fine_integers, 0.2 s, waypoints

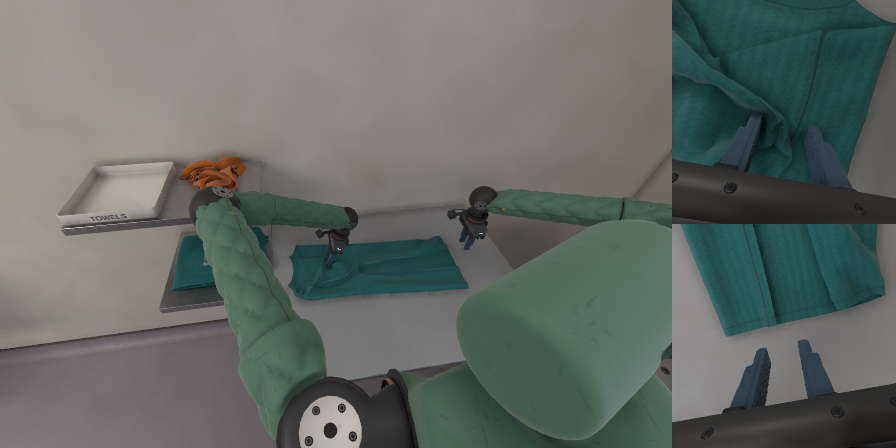R 726 -331 137, 0 0 -100, 100 0 0, 30. L 805 176 26, 0 31 -95, 100 1 0, 46. Base. Camera -29 252 966, 73 -9 -67, -11 -99 2
72617,-33098,13700,22191,22237,1,3036,80486,17594,2645,-20470,-20610,-3223,4617,0,0,0

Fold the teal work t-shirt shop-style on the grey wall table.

72623,-33106,13692,22192,22238,5,3036,80560,17604,2606,-20474,-20619,-3222,3816,0,-1,-1
